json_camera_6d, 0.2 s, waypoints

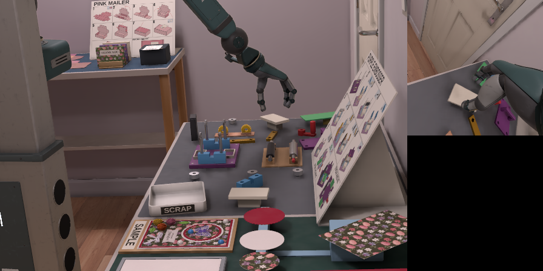R 209 -90 1984, 9 95 30, 95 -17 25, 58, tips 15 10 125, 23 84 126, 6 84 125. Base. Camera 591, -8 -95 -30
{"arm": {"position": [0.209, -0.090, 1.984], "rotation": [-0.292, -0.260, 0.920, 0.952, -0.174, 0.252], "gripper": 0.058, "thumb": [0.015, 0.010, 0.125], "index": [0.023, 0.084, 0.126], "middle": [0.006, 0.084, 0.125]}, "base": [0.000, 0.000, 0.000]}

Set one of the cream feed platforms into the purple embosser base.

{"arm": {"position": [0.208, -0.088, 1.983], "rotation": [-0.344, -0.209, 0.915, 0.932, -0.195, 0.305], "gripper": 0.059, "thumb": [0.015, 0.010, 0.125], "index": [0.024, 0.083, 0.126], "middle": [0.006, 0.083, 0.125]}, "base": [0.000, 0.000, 0.000]}
